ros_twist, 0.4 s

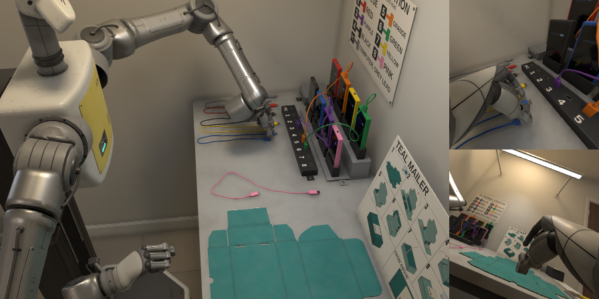R 278 -238 98, 84 31 -44, 47 -2 88, 9, tips 17 33 122, 18 68 124, 7 47 81, -11 44 71. L 639 343 29, 49 -9 -87, -18 -98 0, 9, tips 17 -33 122, 18 -69 123, 7 -47 80, -11 -43 71. Base. Camera 398 -912 1025, 3 76 -65, 100 -8 -4

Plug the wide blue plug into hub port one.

right_twist: {linear: {x: 0.000, y: 0.000, z: 0.000}, angular: {x: 0.00, y: 0.00, z: 0.00}}
right_gripper: {position: 0.009}
right_thumb: {thumb_x: 0.000, thumb_y: 0.000, thumb_z: 0.000}
right_index: {index_x: 0.000, index_y: 0.000, index_z: 0.000}
right_middle: {middle_x: 0.000, middle_y: 0.000, middle_z: 0.000}
right_ring: {ring_x: 0.000, ring_y: 0.000, ring_z: 0.000}
left_twist: {linear: {x: -0.057, y: 0.014, z: -0.002}, angular: {x: 0.07, y: 0.40, z: 0.04}}
left_gripper: {position: 0.000}
left_thumb: {thumb_x: 0.005, thumb_y: -0.021, thumb_z: -0.008}
left_index: {index_x: 0.001, index_y: 0.016, index_z: -0.008}
left_middle: {middle_x: 0.000, middle_y: 0.000, middle_z: -0.003}
left_ring: {ring_x: 0.000, ring_y: 0.000, ring_z: -0.003}
cmd_vel: {linear: {x: 0.000, y: 0.000}, angular: {z: 0.000}}
